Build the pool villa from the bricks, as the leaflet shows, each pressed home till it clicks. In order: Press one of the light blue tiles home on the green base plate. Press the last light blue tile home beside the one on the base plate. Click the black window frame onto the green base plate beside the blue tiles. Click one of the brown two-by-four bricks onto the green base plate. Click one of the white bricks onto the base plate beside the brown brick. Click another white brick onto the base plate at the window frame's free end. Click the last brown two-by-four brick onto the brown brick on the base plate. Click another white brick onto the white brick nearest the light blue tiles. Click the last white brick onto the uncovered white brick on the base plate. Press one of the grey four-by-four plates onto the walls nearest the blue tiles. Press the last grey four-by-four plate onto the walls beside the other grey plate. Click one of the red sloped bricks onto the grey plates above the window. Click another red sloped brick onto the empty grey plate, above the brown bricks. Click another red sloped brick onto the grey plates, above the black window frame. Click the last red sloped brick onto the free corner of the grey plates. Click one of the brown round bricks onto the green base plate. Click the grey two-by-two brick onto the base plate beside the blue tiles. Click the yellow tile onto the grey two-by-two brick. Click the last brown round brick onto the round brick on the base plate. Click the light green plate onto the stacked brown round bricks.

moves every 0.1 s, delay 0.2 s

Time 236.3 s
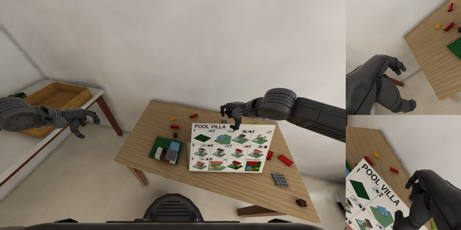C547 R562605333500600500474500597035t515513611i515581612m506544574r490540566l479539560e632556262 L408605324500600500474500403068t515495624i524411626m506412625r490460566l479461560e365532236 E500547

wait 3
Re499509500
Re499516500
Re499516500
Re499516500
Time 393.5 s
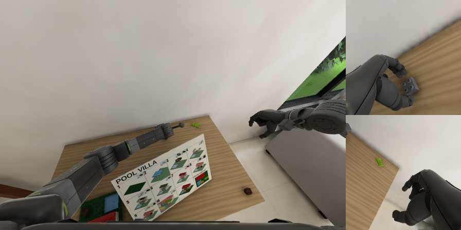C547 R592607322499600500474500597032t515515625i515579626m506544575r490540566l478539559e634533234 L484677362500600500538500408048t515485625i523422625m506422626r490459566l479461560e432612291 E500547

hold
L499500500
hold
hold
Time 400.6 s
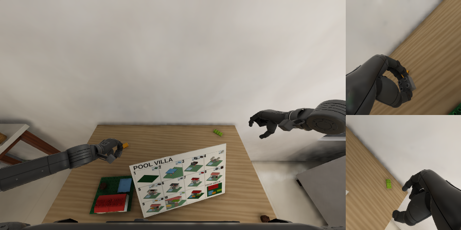C547 R592607323500600500474500597032t515515625i515579626m506544575r490540566l478539559e634533234 L424654315500600500483500402026t515474624i524433625m506433625r490458556l478458551e364572245 E500547

L497527457500490500500
L498527466500492500500
L498525478500494500500
L499521489
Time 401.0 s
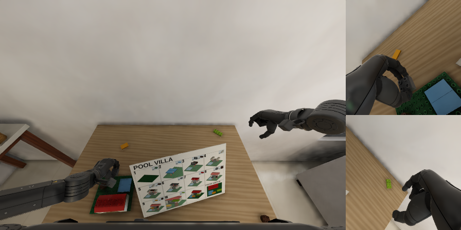C547 R592607323499600500474500597032t515515625i515579626m506544575r490540566l478539559e634533234 L423665294500600500499500400026t515474624i524433625m506433625r490458556l478458551e364573240 E500547

L499516496
L500508500
L500503501t502481495i498509498r500499499
hold
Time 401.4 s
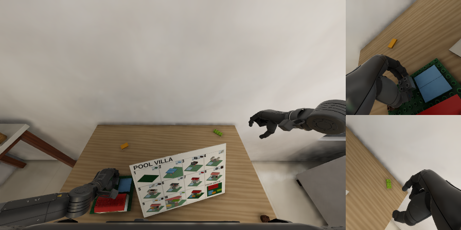C547 R592607323500600500474500597032t515515625i515579626m506544575r490540566l478539559e634533235 L422674288500600500504500400026t515474624i524433625m506433625r490458556l478458551e365578239 E500547

hold
L499504502500499500500
L498508502
L499507502500499500500
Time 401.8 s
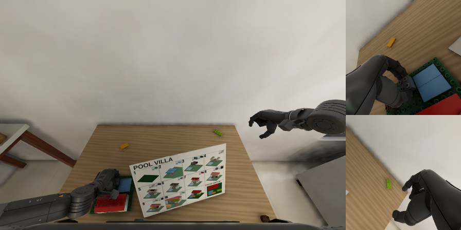C547 R592607323500600500474500597032t515515625i515579626m506544575r490540566l478539559e634533234 L422675288500600500504500400026t515474624i523432625m506433625r490457556l478458551e365579239 E500547

hold
L501501501
L501502501
hold
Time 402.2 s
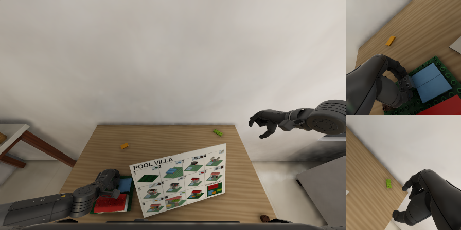C547 R592607323500600500474500597032t515515625i515579626m506544575r490540566l478539559e634533234 L422677289500600500505500400026t515474624i523432625m506433625r490457556l478458551e366581239 E500547

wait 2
Lt501490498i500505499m500505498
Lt500499500i500501500m500501500
Lt500501500i500499500m500499500
Lt500501500i500498500m500498500
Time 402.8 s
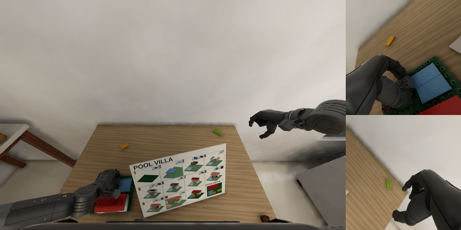C547 R592607323500600500474500597032t515515625i515579626m506544575r490540566l478539559e634533234 L422678289500600500505500400026t515474624i523433625m506433625r490457556l478458551e366581239 E500547

L500500500t500502500i500498500m500498500
Lt500502500i500497500m500497500
Lt500504500i500497500m500497500
Lt500503500m500497500r500501501l500501501
Lr500501502
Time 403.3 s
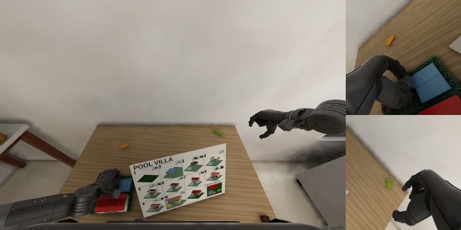C547 R592607323500600500474500597032t515515625i515579626m506544575r490540566l478539559e634533234 L422678289500600500505500400033t515478625i523429625m506429626r490457556l478458551e366581239 E500547

Lr500501505l501502505
L500498501t500499500r500501504l501501504
L500497501r500501507l501502504
L499494501l500500504
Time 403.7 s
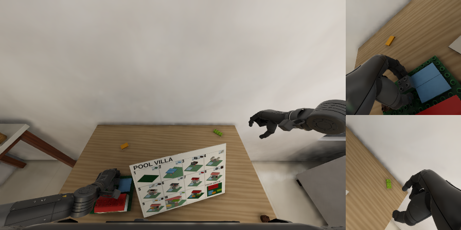C547 R592607323500600500474500597032t515515625i515579626m506544575r490540566l478539559e634533234 L422678289500600500505500400038t515480625i523427625m506427626r490459559l478460554e366581239 E500547

L499489501r500501505l500500504
L500487501
L500488501
L500491498497500499500
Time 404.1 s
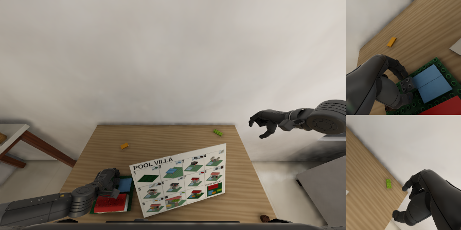C547 R592607323500600500474500597032t515515625i515579626m506544575r490540566l478539559e634533234 L422675289500600500505500400037t515479625i523427625m506427626r490460566l478461559e366579239 E500547

L500492493494500499500
L501493489491500499500
L501493488490499500500
L501497491492499500500
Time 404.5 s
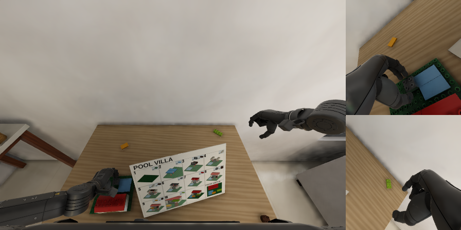C547 R592607323500600500474500597032t515515625i515579626m506544575r490540566l478539559e634533234 L423671286501600495505495400037t515479625i523427625m506427626r490460566l478461559e365576239 E500547

L500505495
L500511499
L500511500
L500510500499500500500
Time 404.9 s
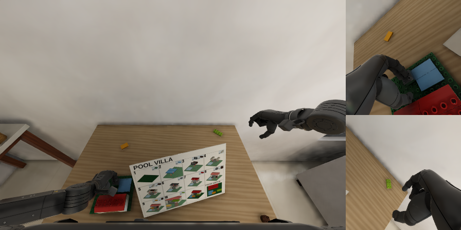C547 R592607323500600500474500597032t515515625i515579626m506544575r490540566l478539559e634533234 L423671283501599486506486401037t515479625i523427625m506427626r490460566l478461559e364574239 E500547

L500510499
L500511498
L499511498498500499500i501497501
L499511497497500499500i501495501m500496502
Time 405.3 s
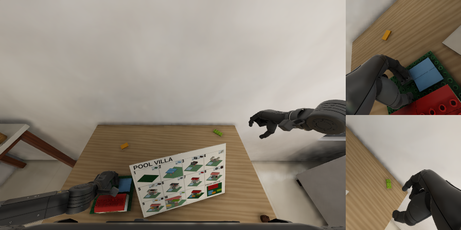C547 R592607323499600500474499597032t515515625i515579626m506544575r490540566l478539559e634533235 L423674283500599487506487401034t515479625i523430625m506429624r490460566l478461559e365577239 E500547

L499512496m501495503e501504505
L499512496i501492501e502505505
Li502491501m501493504
L499509496i502490502
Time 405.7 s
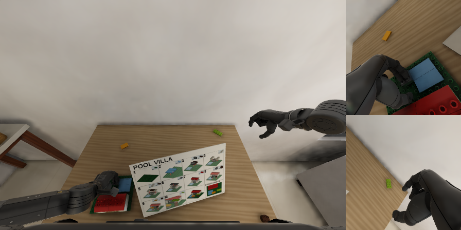C547 R592607323499600500474499597032t515515625i515579626m506544575r490540566l478539559e634533235 L422674284501599488506488401032t515479625i523432624m506431623r490460566l478461559e364577240 E500547

L499504497i502489502m501492505
L499496498499500499500m501492505
L499486499502500500500i501491501m501493504
L499477500505500500500m500495502
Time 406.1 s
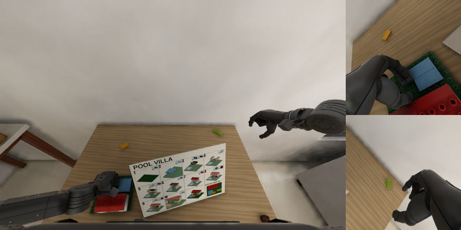C547 R592607323499600500474500597032t515515625i515579626m506544575r490540566l478539559e634533235 L423673283501599487506487401036t515479625i524428626m506428625r490460566l478461559e364576240 E500547

L500473500506500500500i499502500m499502499
L500472499506500500500i499506499m499505497
L500472500506500500500
L500479500505500500500
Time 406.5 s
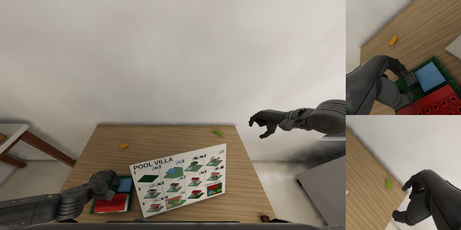C547 R592607323500600500474500597032t515515625i515579626m506544575r490540566l478539559e634533234 L423664282500600494506494400041t515479625i524422626m506423628r490460566l478461559e363570238 E500547

L500490501
Li500501500
L500500501
hold
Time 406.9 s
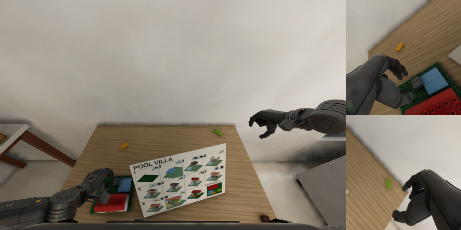C547 R592607323500600500474500597032t515515625i515579626m506544575r490540566l478539559e634533235 L423657283500600500506500400037t515479625i524427625m506427625r490460566l478461559e362564237 E500547

Lt500501500i499498501m500501500
Lt500508501i498490502m499509496
Lt500520501i496479501m499522479
Lt500528499i495473498m500528460
Lt500525497i494478496m501519456
Li495487497m501507472
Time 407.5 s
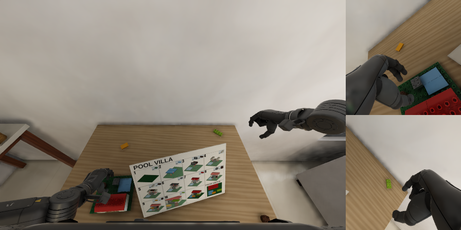C547 R592607323500600500474500597032t515515625i515579626m506544575r490540566l478539559e634533235 L423657282500600500506500400044t515487626i522417627m505438619r490460566l478461559e362564237 E500547

Lm501501491
Lm500500496
Lm500500498
hold
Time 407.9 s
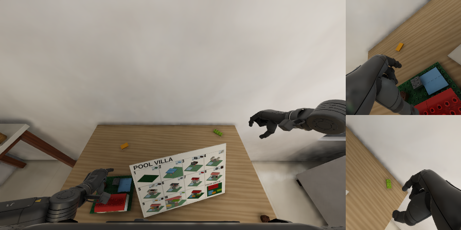C547 R592607323500600500474500597032t515515625i515579626m506544575r490540566l478539559e634533234 L423657282500600500506500400071t514511623i515394624m506457577r490460566l478461559e362564237 E500547

hold
hold
L497492495500499500500t501491502i500503501
L493487487500498500500t501485502i500509502
L485493472500496500500t501484499i500511502
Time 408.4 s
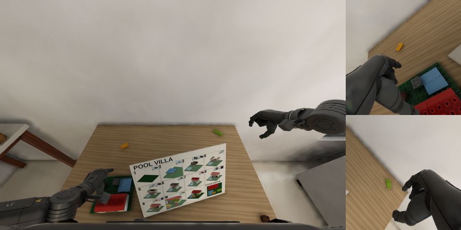C547 R592607323500600500474500597032t515515625i515579626m506544575r490540566l478539559e634533234 L423657282500600500506500400071t515511623i515394624m506457575r490460566l478461559e362564237 E500547

L478504459500494500500t500488493i500512500
L474511458500491501500t500490487i500511494
L474513470500489500500t501490485i500511489
L482511504500488500500t500495491i501512483
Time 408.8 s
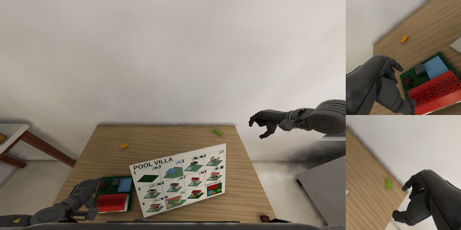C547 R592607323499600500474500597032t515515625i515579626m506544575r490540566l478539559e634533235 L416656269500600500513500401045t516493620i515408625m506457575r490460566l478461559e362555234 E500547

L492507539499488500500t500494494i501510488
L501503557499490500500t500493497i500504502m500500499r500500499l500500499
L505500560500491500500t500499499i500498500r499500500l501500500
L506499559500493501500t500496498i500501498
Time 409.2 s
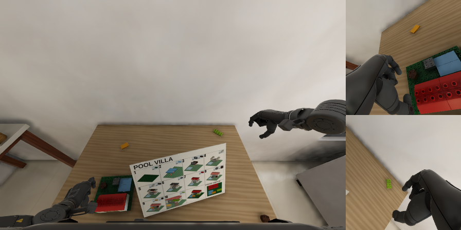C547 R592607323500600500474500597032t515515625i515579626m506544575r490540566l478539559e634533235 L410660275500600500530500405029t516484608i516424609m506457575r490460566l478461559e362557235 E500547

L506499558500493501500t501490497i502510492m500500498r500499498l500500499
L506499558500493500500t500500499i500500497m500500501r500499500l500500501
L506499559500493500500i500499499m500500501e511533526
L506499559500493500500r500500501l500500501e514531531
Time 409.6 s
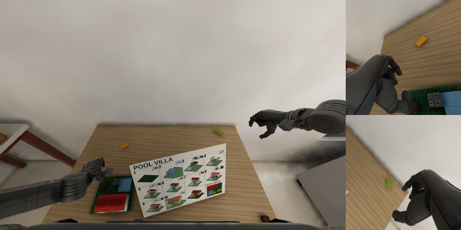C547 R592607323500600500474500597032t515515625i515579626m506544575r490540566l478539559e634533234 L412660299500600500540500408019t517476605i517428607m506457573r490460565l479461559e363570239 E500547

L506500559500493500500
L506500557500493500500
L505501556501493500500
L505511551501494500500
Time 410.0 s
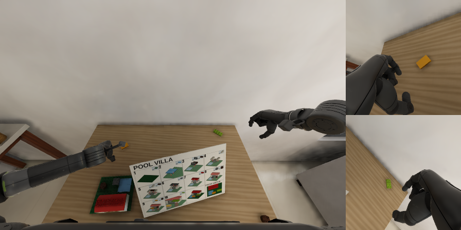C547 R592607323500600500474500597032t515515625i515579626m506544575r490540566l478539559e634533234 L415660323500600499549499413026t516481606i517425607m506457574r490459566l478461560e369583251 E500547

L504521541501495501500
L502528526
L500528512501499500500
L499524503e507508503
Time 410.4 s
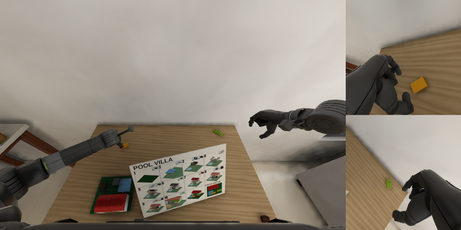C547 R592607323500600500474500597032t515515625i515579626m506544575r490540566l478539559e634533234 L417666342500600500556500417026t516481606i517425607m506457574r490460566l478461560e379595264 E500547

L499517499
L499509499
hold
hold
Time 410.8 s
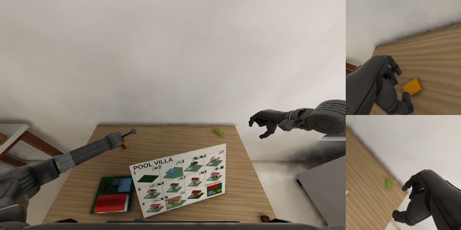C547 R592607323500600500474500597032t515515625i515579626m506544575r490540566l478539559e634533234 L417675344500600500556500417026t516481606i517425607m506457574r490460566l478461560e383599266 E500547

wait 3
L499500499
hold
hold
L499499500
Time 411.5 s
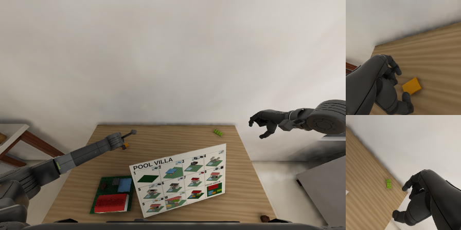C547 R592607323499600500474500597032t515515625i515579626m506544575r490540566l478539559e634533234 L416675344500600500556500417026t516481606i517425607m506457574r490460566l478461560e383599266 E500547

hold
L500501500
L500510500499499500500
L499519500
L500521501
L499517501
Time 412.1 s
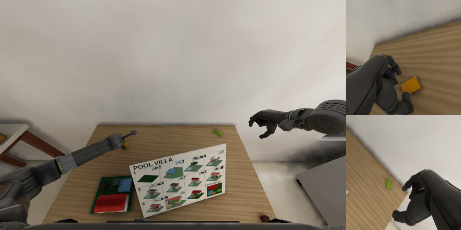C547 R592607323499600500474500597032t515515625i515579626m506544575r490540566l478539559e634533234 L416678344500600500557500418026t516481606i517425607m506457574r490460566l478461560e383600266 E500547

L500512500
L499508499
L500504500
hold
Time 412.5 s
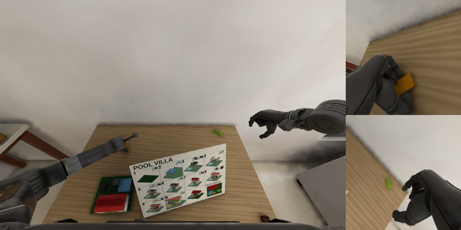C547 R592607323499600500474500597032t515515625i515579626m506544575r490540566l478539559e634533234 L416685344500600499557500418026t516481606i517425607m506457574r490460566l478461560e386603266 E500547

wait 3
Li499499501
hold
hold
Lt501496500i501505500
hold
hold
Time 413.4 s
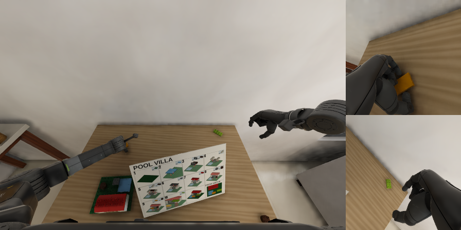C547 R592607323499600500474500597032t515515625i515579626m506544575r490540566l478539559e634533234 L416685344500600500557500418026t516481606i516425608m506457574r490460566l478461560e387604266 E500547

Lt500498500i500505500
Li500505500
Lt500499500
Lt500497500i500505500
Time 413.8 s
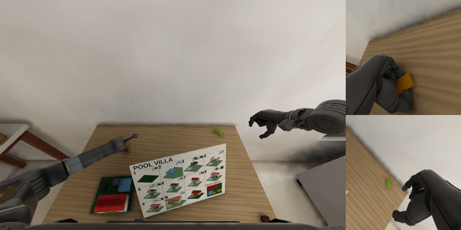C547 R592607323499600500474500597032t515515625i515579626m506544575r490540566l478539559e634533234 L416686344500600500557500418018t517477606i517431607m506457574r490460566l478461560e387604266 E500547

Lt500498499i500502499
Lt500494498i501506497m500500497r500500497l501500498
Lt501490496i502509495
Lt501490497i502511495m500500497r500500497l501500497
Lt501489496i502513495m500500497r500500497l501500497
Lm500500497
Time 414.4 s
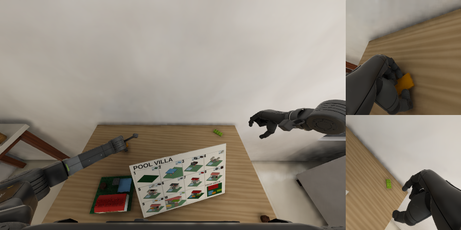C547 R592607323499600500474500597032t515515625i515579626m506544575r490540566l478539559e634533234 L416686344500600500557500418015t517475606i517433607m506457572r490460564l479461558e387604266 E500547

Lm500500497r500500497l500500498
Lm500500497r500500497l500500498
L500499500
L500495500m500500497r500499497l500499498
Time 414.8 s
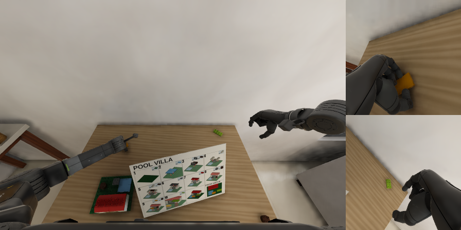C547 R592607323499600500474500597032t515515625i515579626m506544575r490540566l478539559e634533234 L416685344500600500557500418015t517475607i517433608m506456569r490460561l479461555e387604266 E500547

L500490501
L499485501m500500497l500499498
L499483500
L499483499m500499498r500499499l500499499
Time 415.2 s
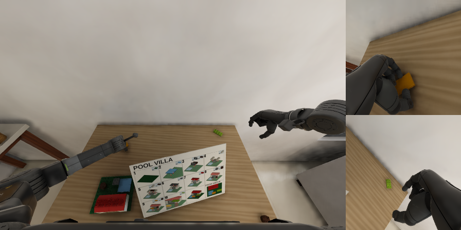C547 R592607323499600500474500597032t515515625i515579626m506544575r490540566l478539559e634533234 L416684344500600500557500418015t518475607i517433608m506456565r490459558l479460553e386603266 E500547

L500484500
L500483500e494491502
L500483500m500499500r499499499l500499499
L500481500
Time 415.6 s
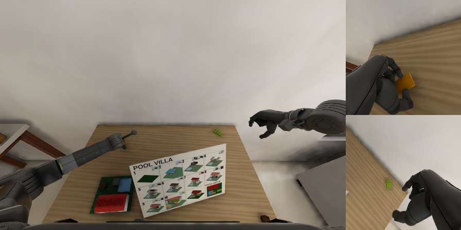C547 R592607323499600500474500597032t515515625i515579626m506544575r490540566l478539559e634533234 L416677344500600500557500418016t518475607i517433608m506456563r490458557l478459551e384601266 E500547

L500480499
L500477498500501500500
L500475495500502500500
L500473491500503500500
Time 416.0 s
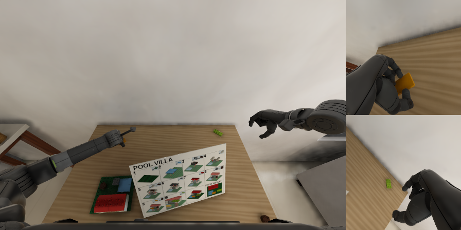C547 R592607323499600500474500597032t515515625i515579626m506544575r490540566l478539559e634533234 L416669344500600500557500418016t518475607i517433608m506455563r490458556l478458551e381597266 E500547

L502473484500504500500
L503473476500507500500
L505478465499510500500
L506485455499513500500e480474475
